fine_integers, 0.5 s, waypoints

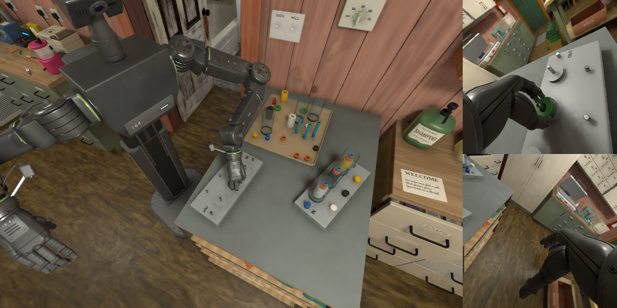R 324 -383 1173, 0 0 -100, 100 0 0, 81, tips 13 -10 103, 18 89 104, 3 90 105, -11 90 102, -24 88 86. L 425 76 912, 0 0 -100, -77 64 0, 34, tips 13 -15 105, 20 -62 105, 5 -62 106, -8 -35 49, -18 -34 45. Base. Camera 697 -198 1651, -41 41 -81, 75 67 -4
32352,-38322,117343,-22199,-22197,17,8060,1254,-1039,10328,1775,8901,10426,331,8963,10527,-1054,8992,10217,-2367,8785,8576,42466,7556,91248,13267,-28460,13,3442,1262,-1506,10477,2003,-6216,10536,531,-6200,10554,-847,-3543,4945,-1786,-3392,4473,0,0,0

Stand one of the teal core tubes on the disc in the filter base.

32350,-38312,117346,-22208,-22207,21,8060,1252,-1034,10329,1776,8898,10428,330,8961,10528,-1056,8989,10218,-2367,8784,8577,42467,7565,91233,13268,-28458,14,4580,1239,-993,10476,2005,-6799,10536,534,-6881,10552,-847,-3543,5245,-1786,-3392,4673,5,-9,-2
